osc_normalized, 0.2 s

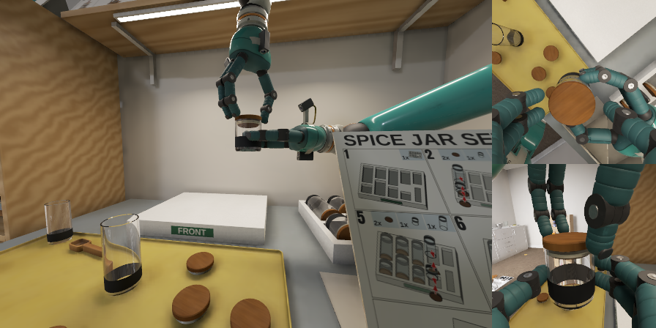R 517 -72 264, 0 100 1, 100 0 0, 44, tips 0 -34 145, 12 27 147, -12 27 146. L 515 -67 311, 0 3 -100, 50 -86 -3, 64, tips 0 41 145, 12 -40 147, -12 -40 147. Base. Camera 188 -13 236, 99 -14 -8, -14 -99 0

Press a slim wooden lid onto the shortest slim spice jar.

[0.000, 0.000, 0.000, 0.000, 0.000, 0.000, 0.53, 0.000, 0.000, 0.000, 0.000, 0.000, 0.000, 0.000, 0.000, 0.000, 0.000, -0.001, 0.039, 0.000, 0.000, 0.000, -0.02, 0.000, -0.004, 0.006, 0.000, 0.000, 0.000, 0.000, 0.000, 0.000, 0.000, 0.000, 0.000]
